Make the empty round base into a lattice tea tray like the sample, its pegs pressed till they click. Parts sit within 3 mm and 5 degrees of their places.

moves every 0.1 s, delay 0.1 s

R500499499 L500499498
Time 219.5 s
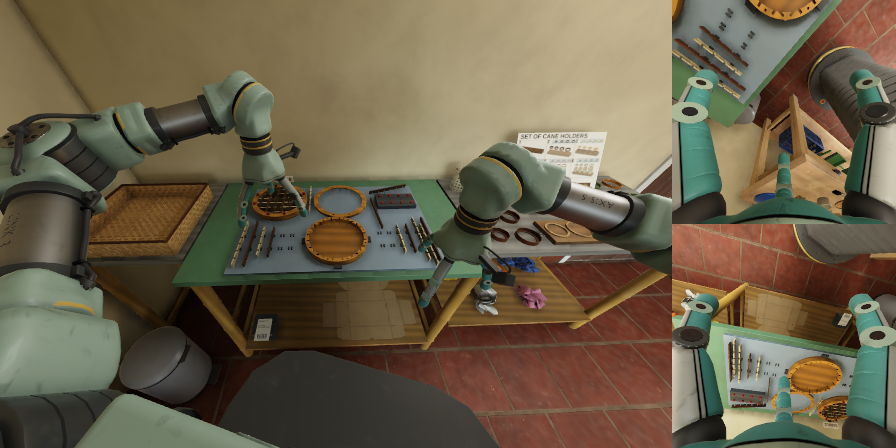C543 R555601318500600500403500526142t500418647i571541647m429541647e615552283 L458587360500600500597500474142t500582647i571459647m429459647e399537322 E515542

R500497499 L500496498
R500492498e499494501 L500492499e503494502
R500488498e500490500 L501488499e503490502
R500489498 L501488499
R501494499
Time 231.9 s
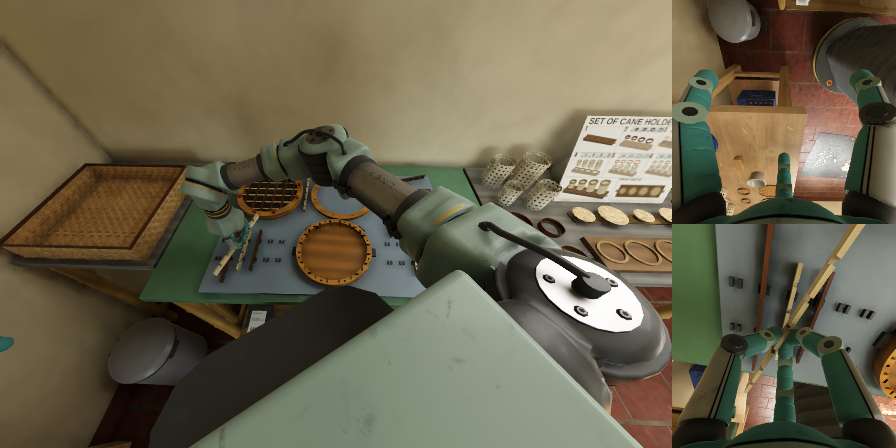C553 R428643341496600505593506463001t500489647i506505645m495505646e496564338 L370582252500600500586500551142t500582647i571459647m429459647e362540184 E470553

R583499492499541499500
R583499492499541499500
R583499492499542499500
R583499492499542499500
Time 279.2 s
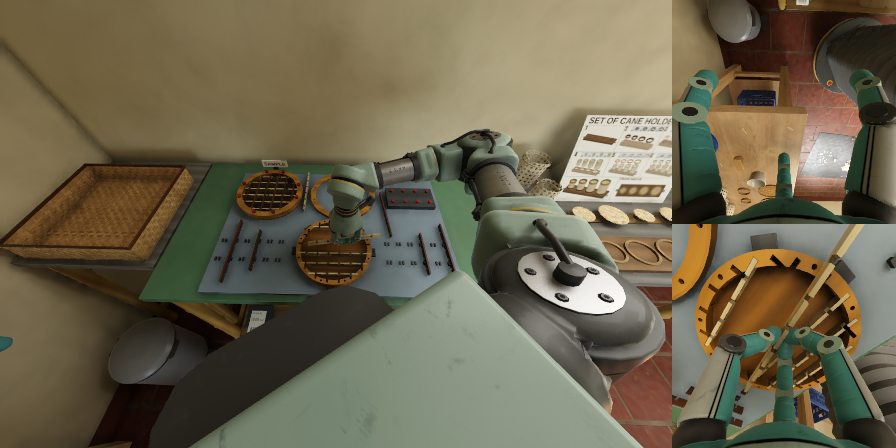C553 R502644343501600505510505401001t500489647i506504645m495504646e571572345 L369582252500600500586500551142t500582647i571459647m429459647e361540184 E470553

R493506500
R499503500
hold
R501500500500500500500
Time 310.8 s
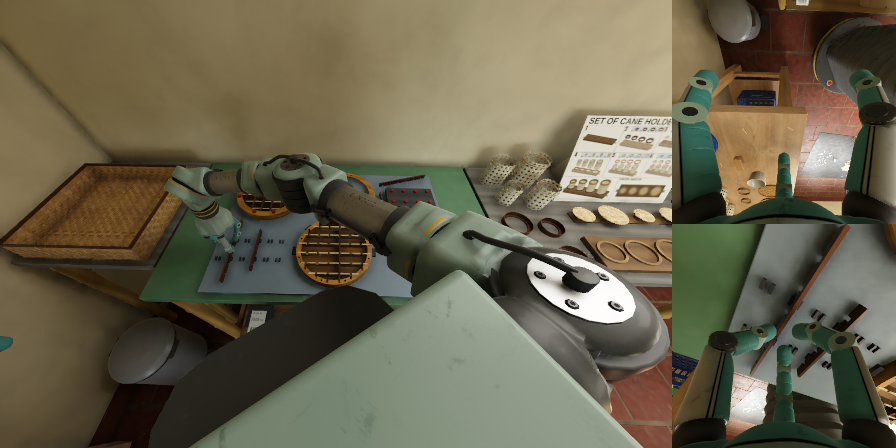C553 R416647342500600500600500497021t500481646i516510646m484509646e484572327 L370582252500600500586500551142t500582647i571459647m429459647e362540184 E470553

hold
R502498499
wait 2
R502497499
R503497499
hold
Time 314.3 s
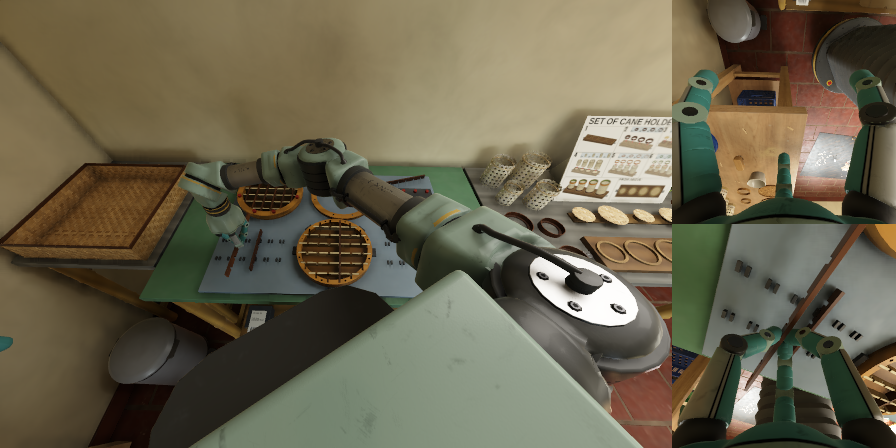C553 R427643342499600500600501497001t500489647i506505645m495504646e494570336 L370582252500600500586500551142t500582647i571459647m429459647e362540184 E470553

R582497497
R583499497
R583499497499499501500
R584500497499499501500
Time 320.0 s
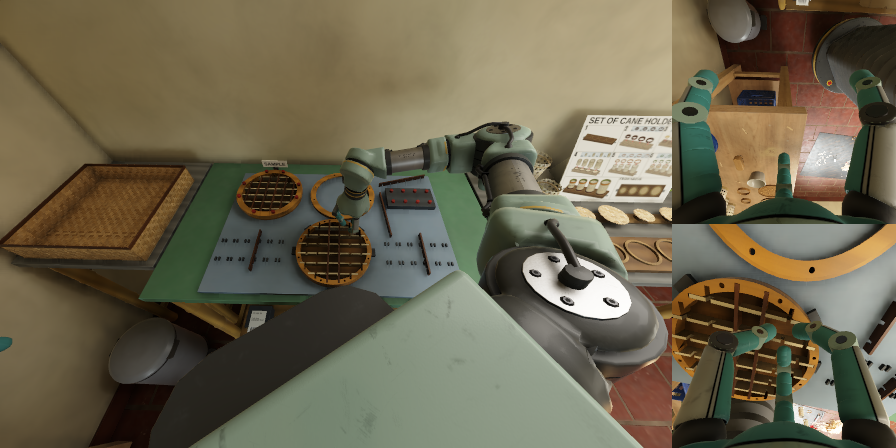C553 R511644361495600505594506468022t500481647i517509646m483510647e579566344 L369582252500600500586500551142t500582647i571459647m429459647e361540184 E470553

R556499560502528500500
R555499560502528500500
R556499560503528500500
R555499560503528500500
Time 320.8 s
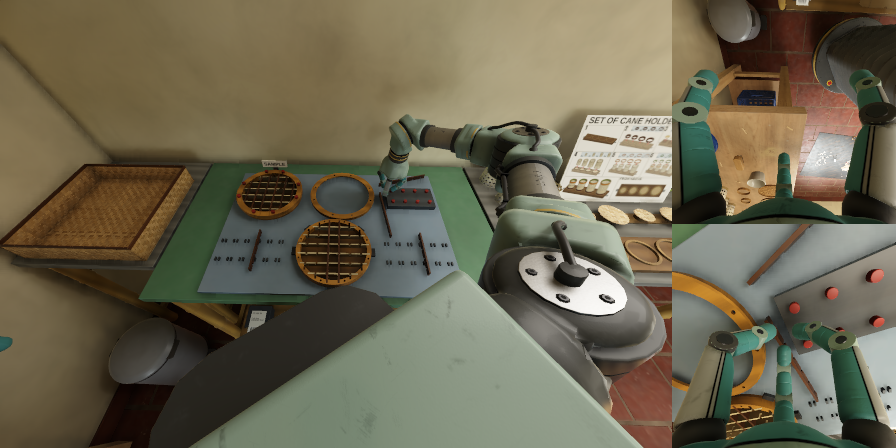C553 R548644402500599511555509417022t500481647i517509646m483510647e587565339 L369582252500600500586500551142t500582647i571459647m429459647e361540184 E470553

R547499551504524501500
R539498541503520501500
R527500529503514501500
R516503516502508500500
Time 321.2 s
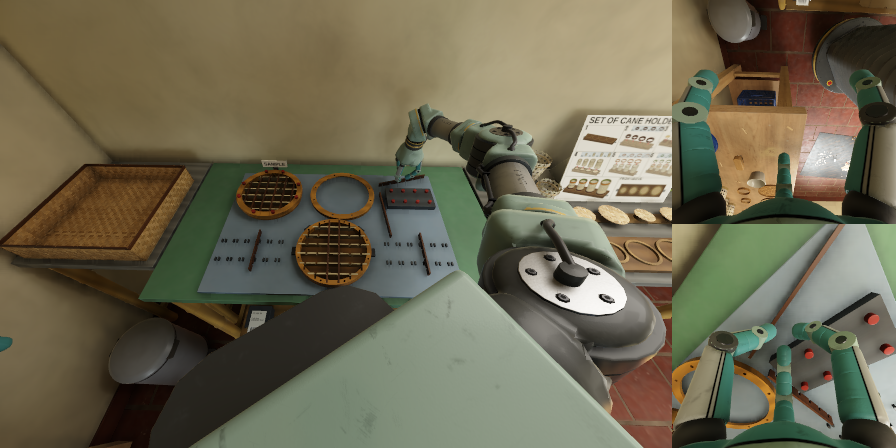C553 R564645419501599514531513406022t500481647i517509646m483510647e579568343 L369582252500600500586500551142t500582647i571459647m429459647e361540183 E470553

R507506507
R502509501
R500508499
hold
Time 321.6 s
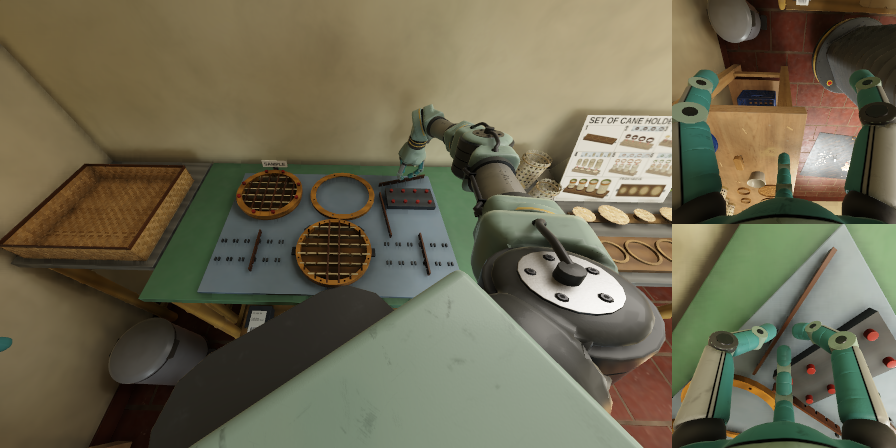C553 R566647422502599515526514405022t500481647i517509646m483510647e572570345 L369582251500600500586500551142t500582647i571459647m429459647e361540183 E470553

hold
hold
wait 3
R499498497
hold
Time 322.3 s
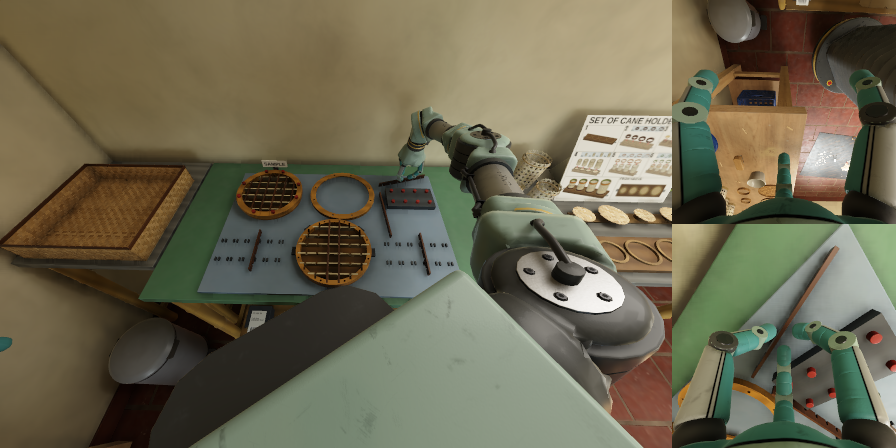C553 R566648422502599515526514405022t500481647i517509646m483510647e572571345 L369582251500600500586500551142t500582647i571459647m429459647e361540183 E470553

hold
hold
R500500498
R500503498
R500509498
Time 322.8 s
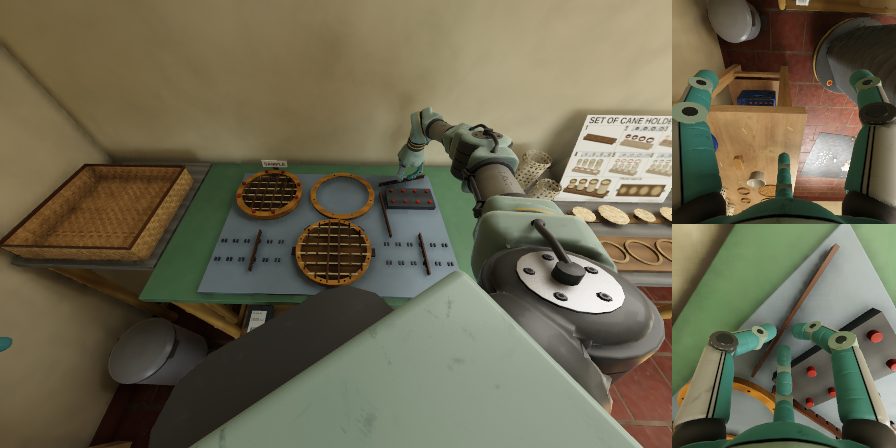C553 R566648422502599515527514405022t500481647i517509646m483510647e572571345 L369582251500600500586500551142t500582647i571459647m429459647e361540183 E470553

R500514498t500502500i498499500m502499500
R499514498t500504498i495498498m505497497
R500510498t500503500i497499500m503498500
R500504498t500504500i497498500m504498500
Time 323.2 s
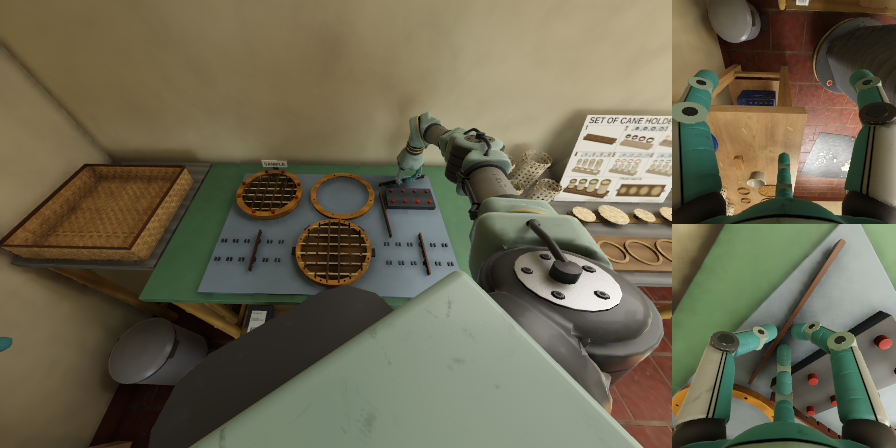C553 R566652422502599515527514405018t500483646i515508646m485509646e570573345 L369582251500600500586500551142t500582647i571459647m429459647e361540183 E470553

R500501498i498499501
Rt500504500i497498500m504498500
Rt500504500i496498500m504498500
Rt500499500i496498500m504497500
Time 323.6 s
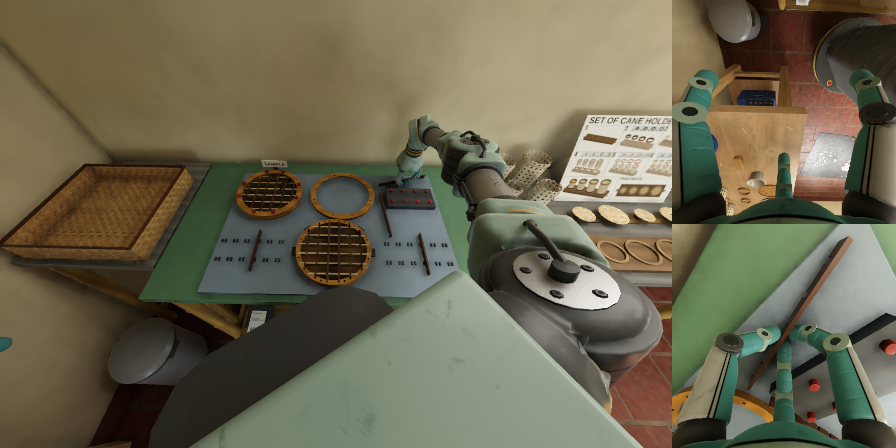C553 R566654422502599515527514405011t500487646i512507646m489507647e568574345 L369582251500600500586500551142t500582647i571459647m429459647e361540183 E470553

Ri496497500m499500500
Ri496497500
Ri496497500
R500498498i499499499m501499499
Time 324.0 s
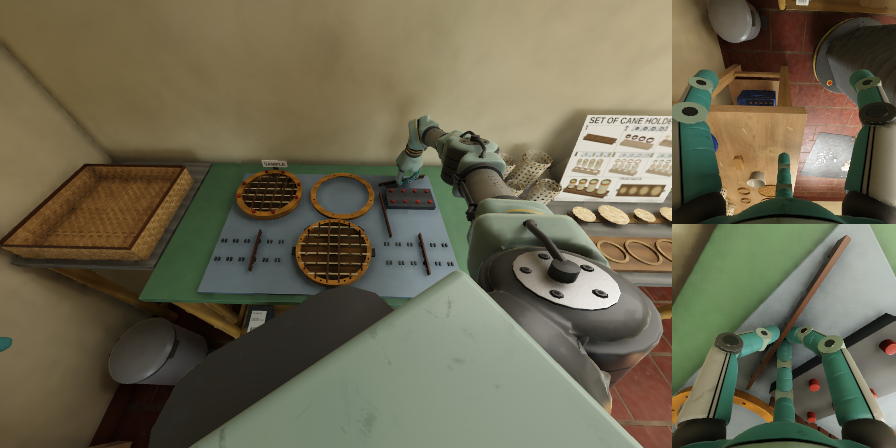C553 R566654422502599515526514405008t500486647i508505647m490506647e568575345 L369582251500600500586500551142t500582647i571459647m429459647e361540183 E470553

Rt500506497i493496495m508495496
Rt500512495i488492491m515491492
R500497498t500514493i485490489m517490489
R500493498i485490489
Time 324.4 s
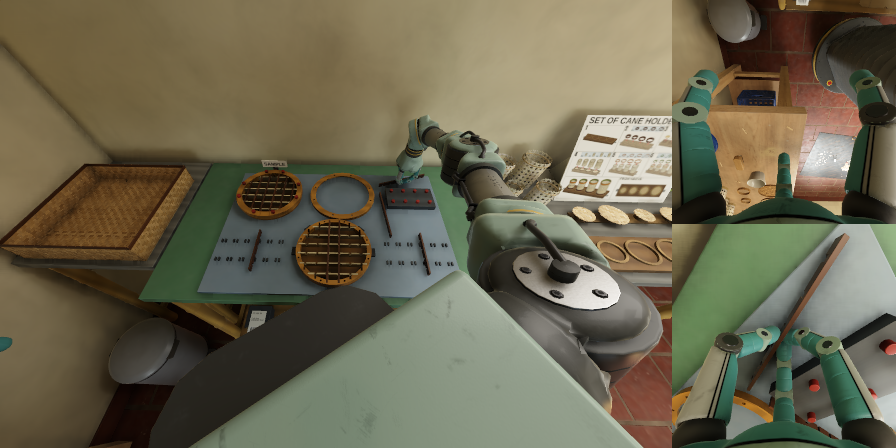C553 R566654422502599515526514405002t500487646i505504645m493504645e568575345 L369582251500600500586500551142t500582647i571459647m429459647e361540183 E470553

R499487497
R495475493500498500500
R488467487500495500500
R478470475499490499500
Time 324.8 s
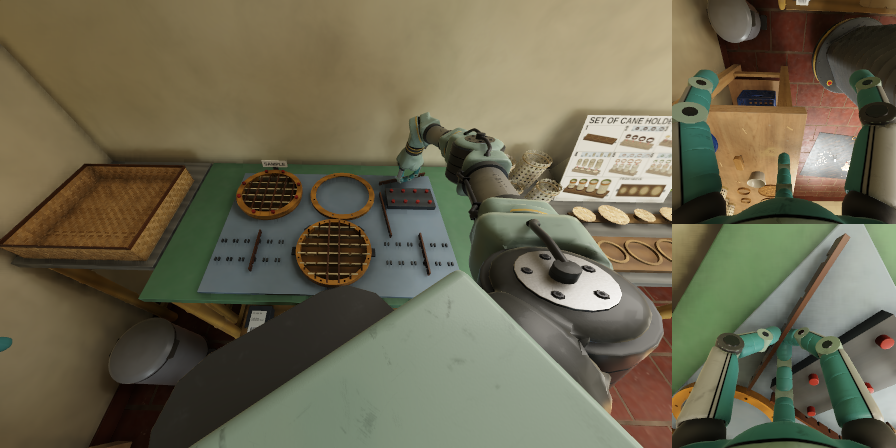C553 R565651422502599515527514405001t500488646i505504645m494504645e572572345 L369582251500600500586500551142t500582647i571459647m429459647e361540183 E470553

R466480463499485499500
R454490451498479498500
R446494444498475498500
R440497439497473498500
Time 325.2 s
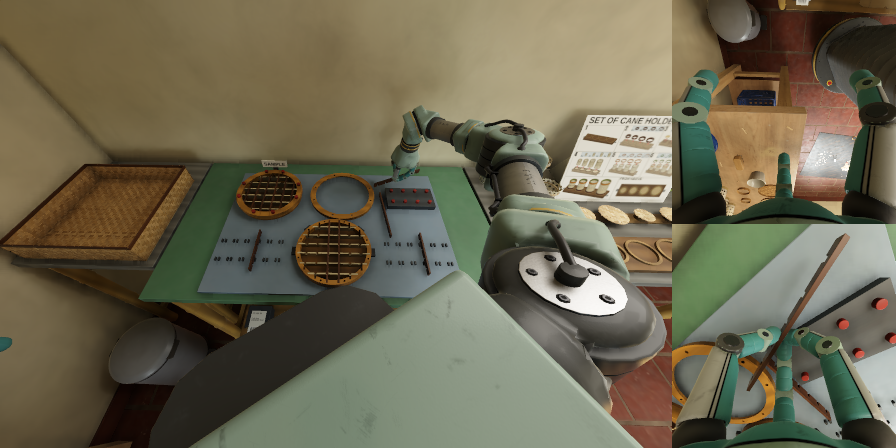C553 R553643409501599515545512411001t500488646i505503645m494504645e586565340 L369582251500600500586500551142t500582647i571459647m429459647e361540183 E470553

R439498437497472499500
R438499436497472499500
R439498436498472499500
R438499436498472499500e481500510
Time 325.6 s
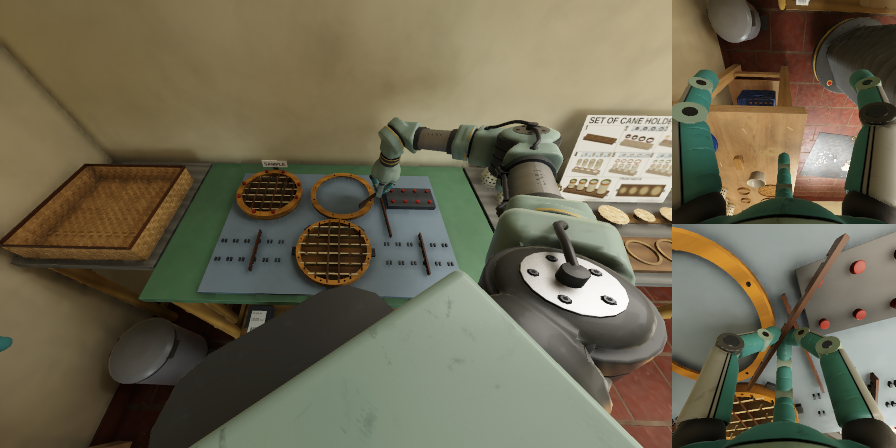C553 R535643392500599513568509427001t500488646i505503645m494504645e587565340 L369582252500600500586500551142t500582647i571459647m429459647e361540184 E470553

R438498437498472499500
R439498437498472499500
R439499437498472499500
R439499437498472500500
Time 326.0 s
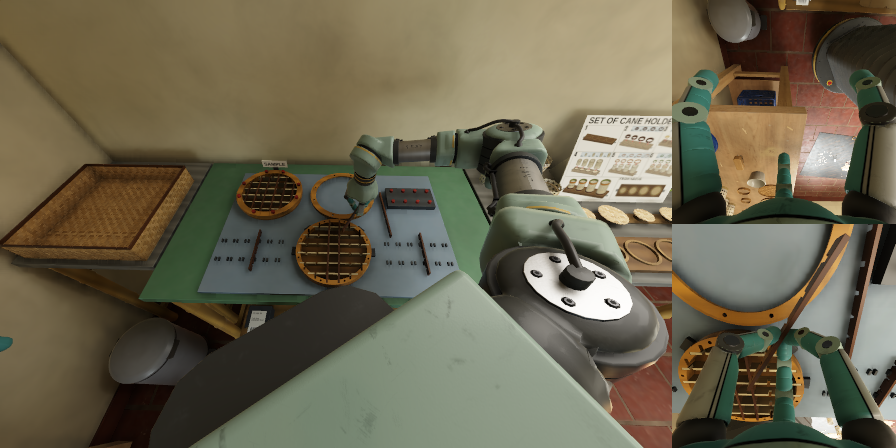C553 R512643368497599510590507456001t500488646i505503645m494504645e578566344 L369582252500600500586500551142t500582647i571459647m429459647e361540184 E470553

R439499437498472500500
R445499443499474500500
R452501450499477500500
R466505464499484500500
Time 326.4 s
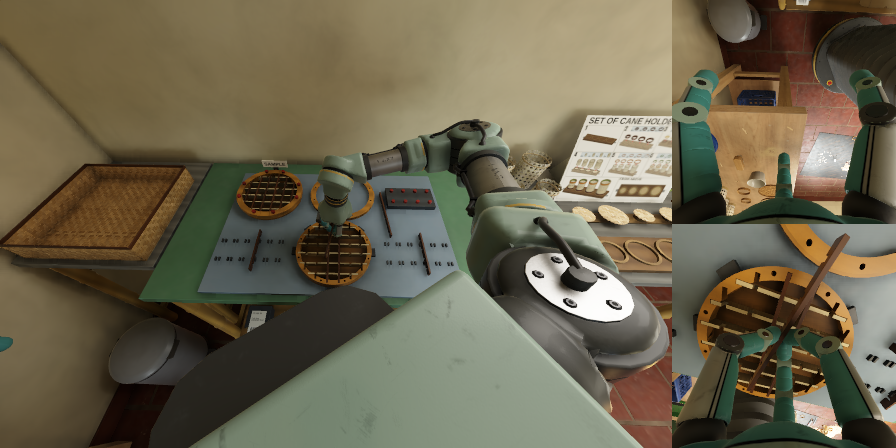C553 R494643350495600508598506483001t500488646i505503645m494504645e565568348 L369582252500600500586500551142t500582647i571459647m429459647e361540184 E470553

R480508477499490500500
R492508489
hold
hold
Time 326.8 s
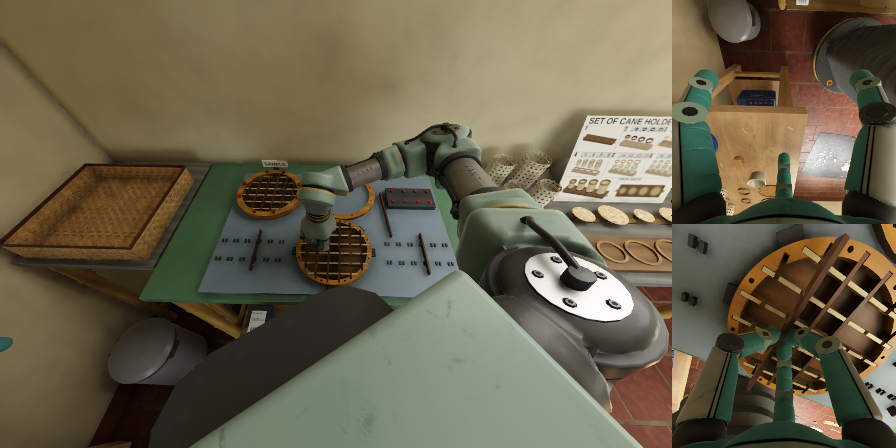C553 R485645340495600506600505498001t500488646i505503645m494504645e556570350 L369582252500600500586500551142t500582647i571459647m429459647e362540184 E470553

hold
hold
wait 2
R502499501
hold
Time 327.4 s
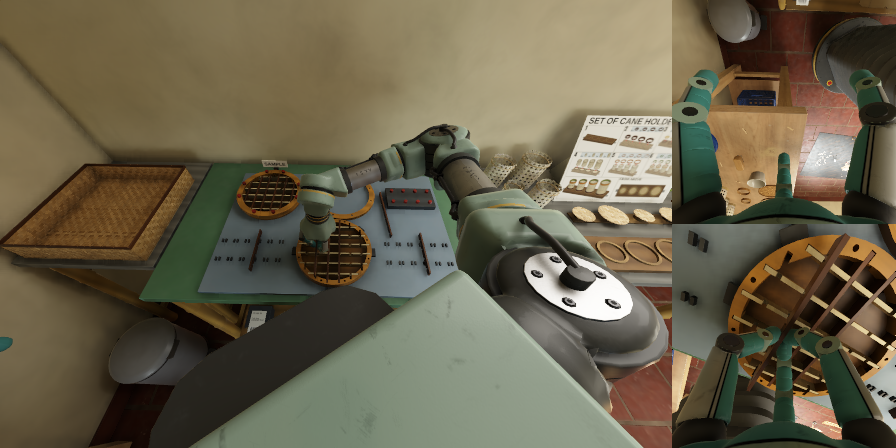C553 R485646340495600506600506498001t500488646i505503645m494504645e555571350 L369582252500600500586500551142t500582647i571459647m429459647e361540184 E470553

hold
R502499500
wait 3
R501501500
R502503500501501500500
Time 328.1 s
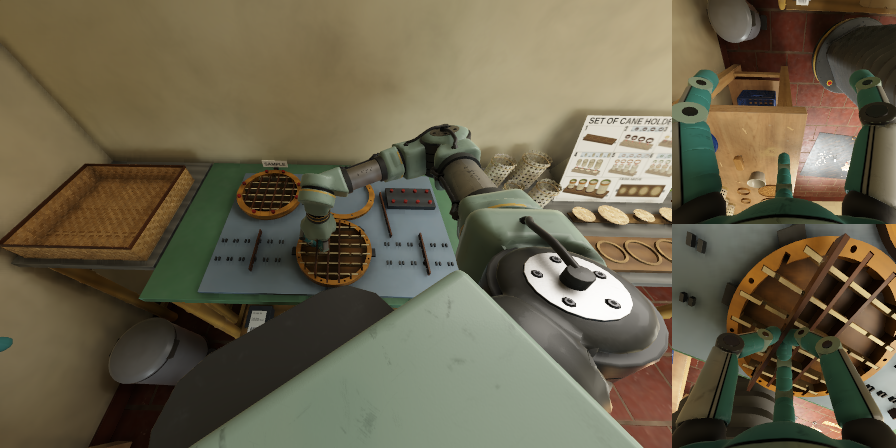C553 R485646341495600506600506498001t500488646i505503645m494504645e556571350 L369582252500600500586500551142t500582647i571459647m429459647e361540184 E470553

R502505499
R502505499
R501505499500501501500
R501505500
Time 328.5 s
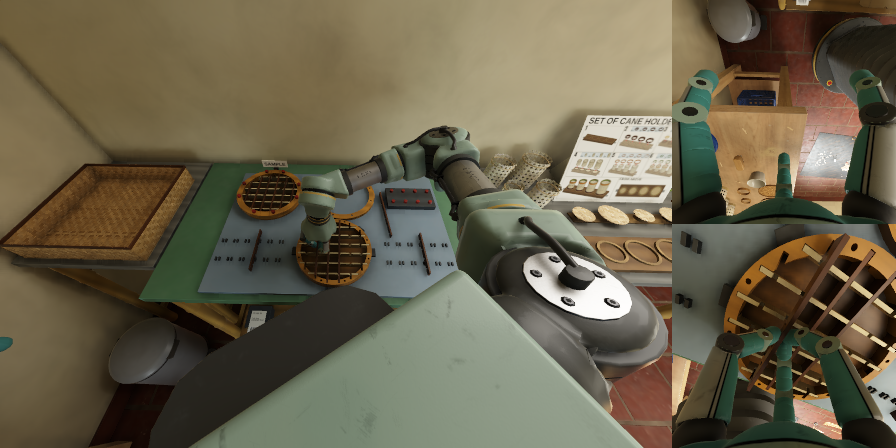C553 R485647341495600507600505497001t500488646i505503645m494504645e556572349 L369582252500600500586500551142t500582647i571459647m429459647e361540184 E470553

R501504500
R501504500
R501504499
R501504499
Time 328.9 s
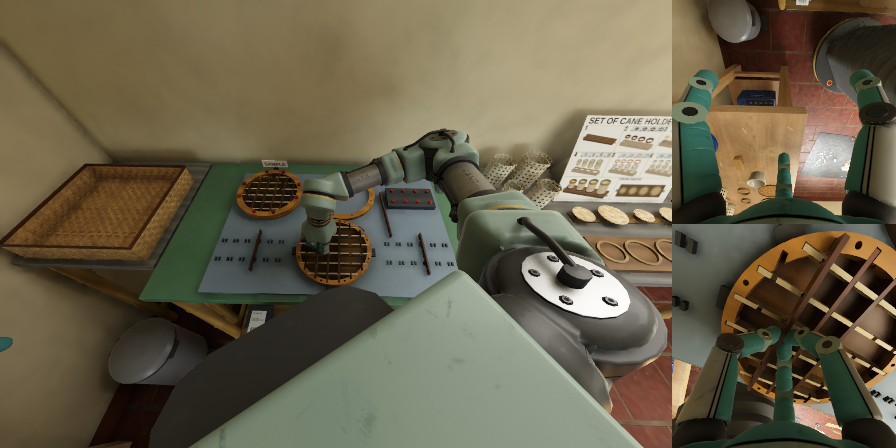C553 R485649341494600507600506496001t500488646i505503645m494504645e556573349 L369582252500600500586500551142t500582647i571459647m429459647e361540184 E470553

R501504499
R501503500
hold
hold
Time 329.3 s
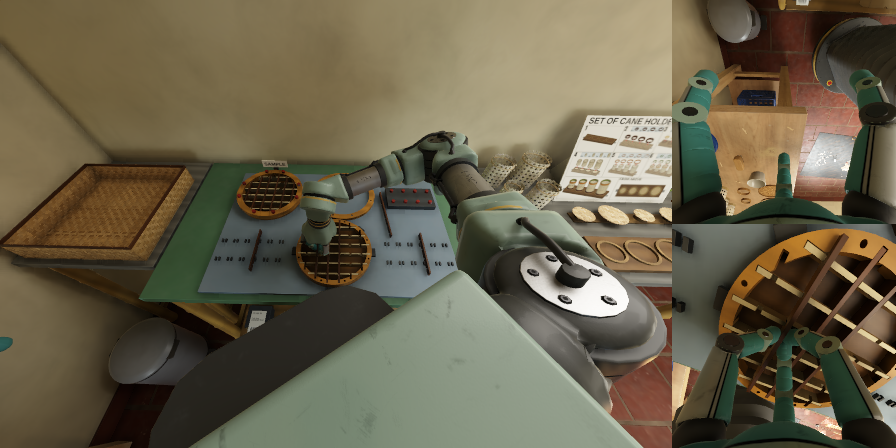C553 R485651341494600507600506496001t500488646i505503645m494504645e556574349 L369582252500600500586500551142t500582647i571459647m429459647e361540184 E470553

hold
Rt500510495i488493492m511494493
Rt500503499i496498498m504498498
Rt500499500i501500500m499500500
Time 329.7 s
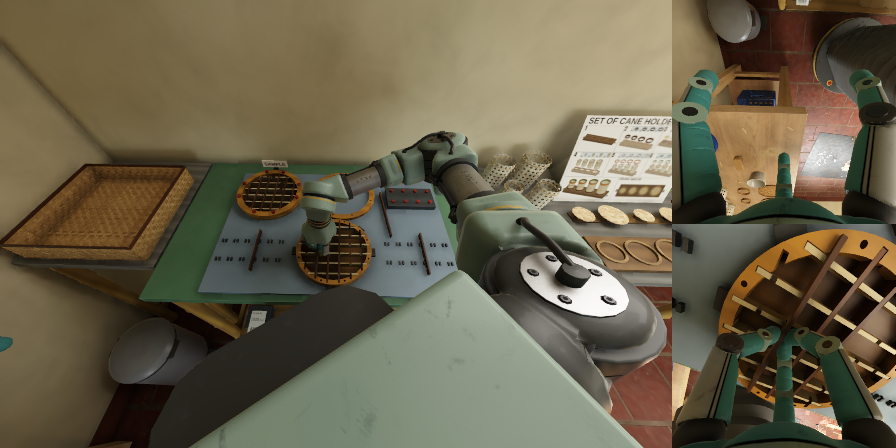C553 R485651341494600507600506496001t500488646i505504645m494504645e556574349 L369582252500600500586500551142t500582647i571459647m429459647e361540184 E470553

R502500499t500498500i502501500m498501500
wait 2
Rt500499499i502501500m497501500
R502497499t500498499
R502493499m496502501
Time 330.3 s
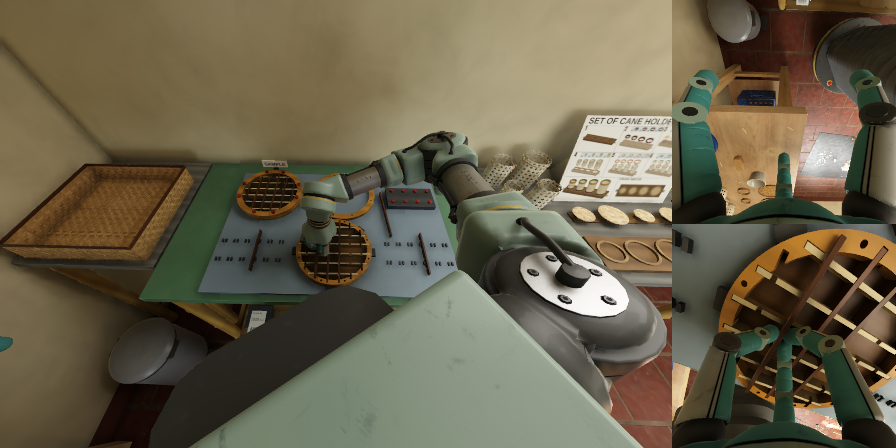C553 R485651341494600507600506496005t500485646i507504645m493504644e556574349 L369582252500600500586500551142t500582647i571459647m429459647e361540184 E470553

R502489499i502501501
R505485499t500498501i507504501m493504502
R516483499i507504501
R531483499499500499500i506503501
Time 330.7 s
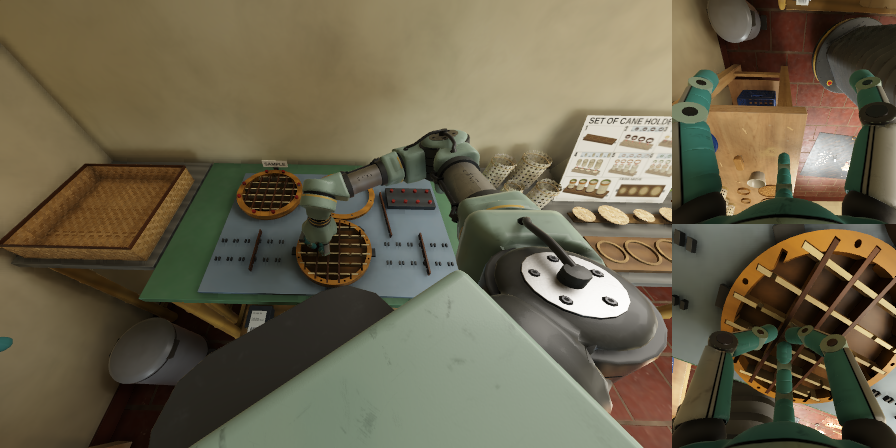C553 R486648340494600507600506496012t500483646i510506645m489507645e556572349 L369582252500600500586500551142t500582647i571459647m429459647e361540184 E470553

R551487499i504502501m497501501
R568493499498499498500
R578497498
R582499497498499498500
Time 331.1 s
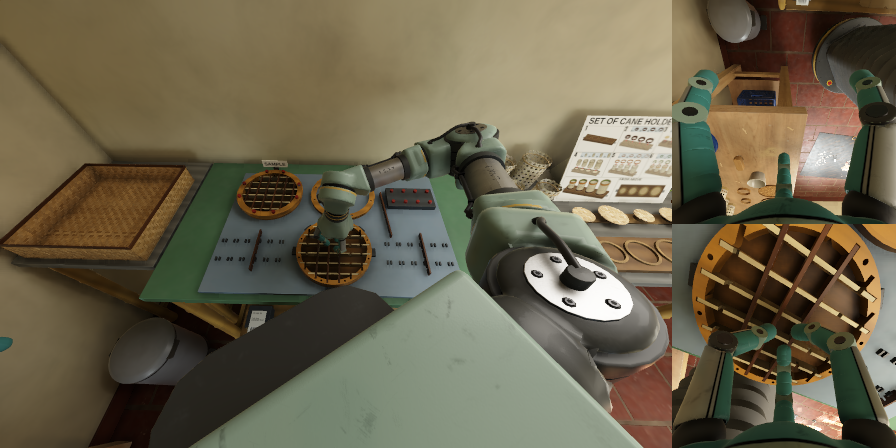C553 R500644340495600506600505496021t500481646i516509646m484509646e570568347 L369582251500600500586500551142t500582647i571459647m429459647e362540184 E470553

R583499497
R583499497498500498500
R583499497498500498500
R582499497498500498500
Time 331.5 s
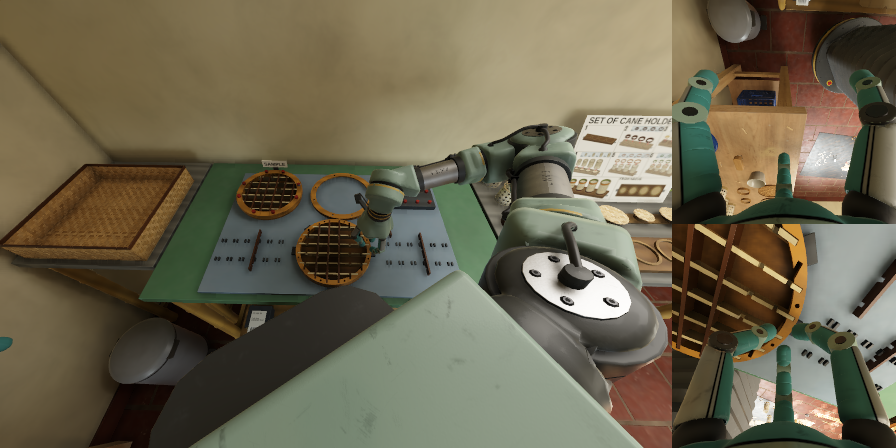C553 R527644340497600504600503497021t500481646i516509647m484509646e595563335 L369582252500600500586500551142t500582647i571459647m429459647e361540184 E470553

R582499497498500498500
R580499497
R570499497499500499500
R556499498499499499500
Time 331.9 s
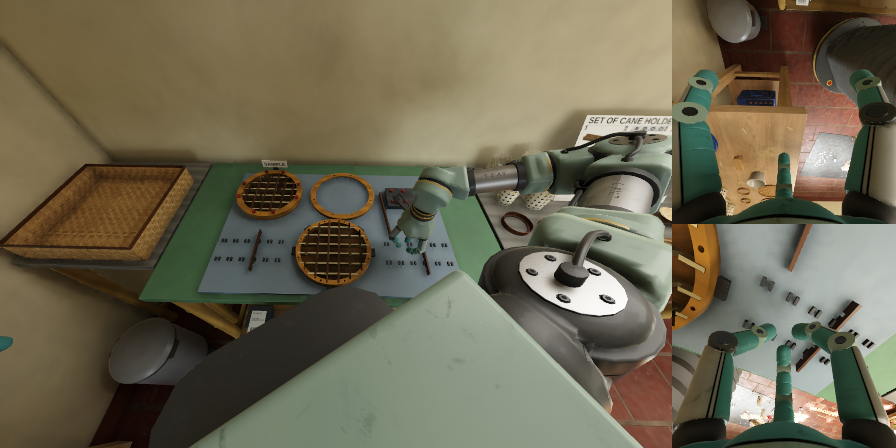C553 R554644339499600501600501497021t500481646i516509647m484509646e615556317 L369582252500600500586500551142t500582647i571459647m429459647e361540184 E470553

R536502499
R519504499
R508507500500500499500
R503508499
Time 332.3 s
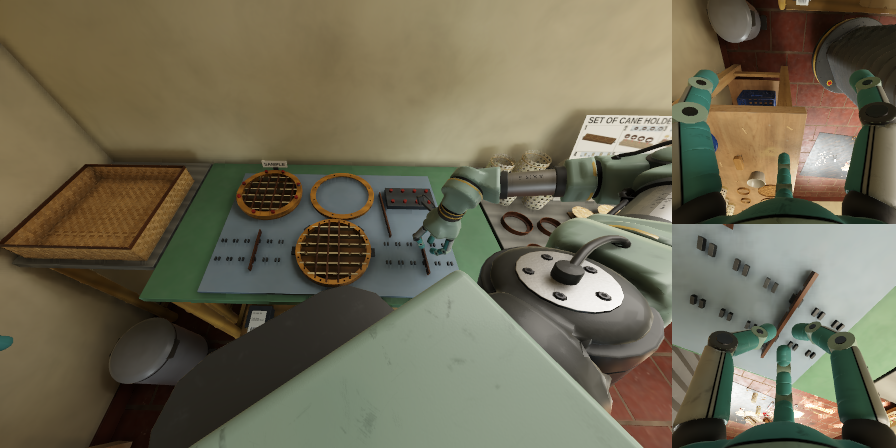C553 R569645339499600500600501498021t500481646i516509647m484509646e622552307 L369582252500600500586500551142t500582647i571459647m429459647e361540184 E470553

R501506499
R500503499
hold
hold
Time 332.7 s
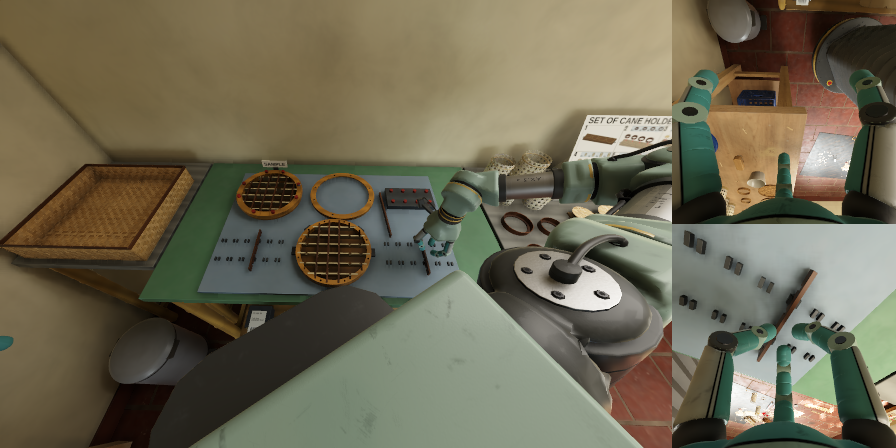C553 R569647339500600500600500498021t500481646i516509647m484509646e622552307 L369582252500600500586500551142t500582647i571459647m429459647e361540184 E470553

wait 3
R500499499
hold
hold
R499501499
R499504499
R499511499
